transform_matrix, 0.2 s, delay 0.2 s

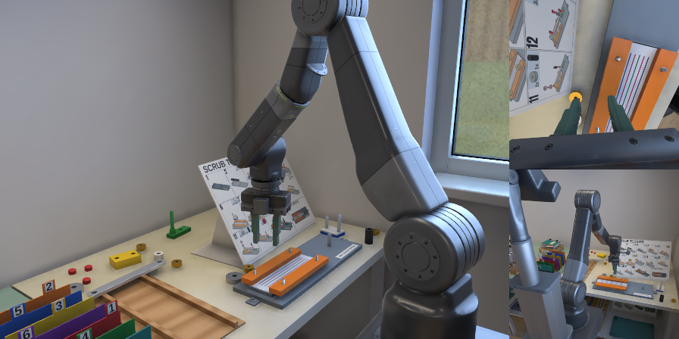R 484 -134 86, 0 0 -100, -96 -30 0, 39. Base. Camera -115 690 508, 59 -77 -24, -80 -61 -1
matrix: 0.296 -0.955 0.002 0.484 -0.955 -0.296 -0.002 -0.134 0.003 -0.002 -1.000 0.086; gripper: 0.039
base: 0.000 0.000 0.000

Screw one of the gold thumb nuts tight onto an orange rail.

matrix: -0.011 -1.000 -0.001 0.490 -1.000 0.011 -0.002 -0.127 0.002 0.001 -1.000 0.085
